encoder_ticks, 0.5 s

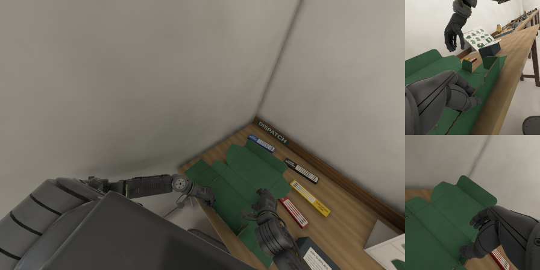R joints -9 35 -45 131 -25 -71 75, 359 -110 157, 23 16 -96, 96 -21 20, 46, tips 13 10 104, 18 69 106, 4 69 105, -10 69 102, -23 71 92. L joints 3 44 -54 103 84 -30 -48, 287 65 55, -15 -36 -92, -44 86 -26, 0, tips 16 -35 104, 18 -48 107, 4 -41 104, -10 -36 100, -23 -39 91. Torso joints 891. Base. Head 24 49. Camera 122 31 758, 60 26 -76, 40 -92 0
1949,2441,1531,3540,1764,1242,2899,46,13,10,104,18,69,106,4,69,105,-10,69,102,-23,71,92,2088,2551,1437,3215,3008,1708,1497,0,16,-35,104,18,-48,107,4,-41,104,-10,-36,100,-23,-39,91,891,0,0,2048,2316,2611

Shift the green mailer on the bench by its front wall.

1949,2441,1531,3541,1764,1242,2899,46,12,9,104,18,69,106,4,69,105,-10,69,102,-23,71,92,2132,2534,1422,3180,3064,1627,1423,0,8,-62,89,15,-24,96,4,-37,101,-9,-37,101,-23,-38,91,891,0,0,2048,2316,2611
